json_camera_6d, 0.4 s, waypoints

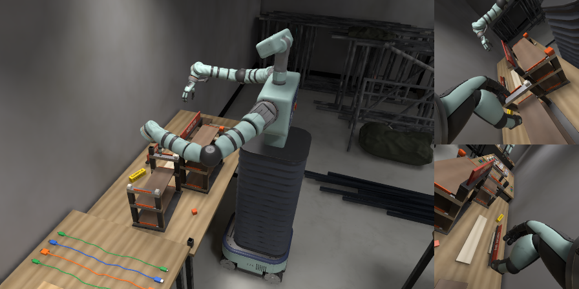R -179 -290 2075, -2 81 59, -66 43 -61, 43, tips 12 11 104, 18 67 105, 3 67 105. L -268 27 1564, -2 81 59, -6 59 -81, 43, tips 12 -11 105, 18 -68 106, 3 -67 105. Base. Camera 1336, 1 -81 -59
{"right": {"position": [-0.179, -0.290, 2.075], "rotation": [0.751, 0.397, -0.528, -0.661, 0.433, -0.613], "gripper": 0.043, "thumb": [0.012, 0.011, 0.104], "index": [0.018, 0.067, 0.105], "middle": [0.003, 0.067, 0.105]}, "left": {"position": [-0.268, 0.027, 1.564], "rotation": [0.998, 0.052, -0.040, -0.063, 0.590, -0.805], "gripper": 0.043, "thumb": [0.012, -0.011, 0.105], "index": [0.018, -0.068, 0.106], "middle": [0.003, -0.067, 0.105]}, "base": [0.000, 0.000, 0.000]}

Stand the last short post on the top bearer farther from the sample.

{"right": {"position": [-0.176, -0.292, 2.080], "rotation": [0.751, 0.397, -0.528, -0.661, 0.429, -0.616], "gripper": 0.043, "thumb": [0.012, 0.011, 0.104], "index": [0.018, 0.067, 0.105], "middle": [0.003, 0.067, 0.105]}, "left": {"position": [-0.266, 0.022, 1.567], "rotation": [0.998, 0.054, -0.038, -0.062, 0.587, -0.807], "gripper": 0.044, "thumb": [0.012, -0.011, 0.105], "index": [0.018, -0.068, 0.106], "middle": [0.003, -0.068, 0.105]}, "base": [0.000, 0.000, 0.000]}
